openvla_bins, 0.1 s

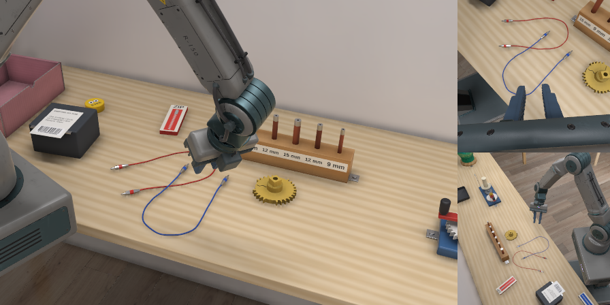R -40 21 1023, -29 40 87, 88 -24 40, 24. Base. Camera 756, 2 -83 -56

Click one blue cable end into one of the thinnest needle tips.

130 129 144 134 144 141 56 128 128 128
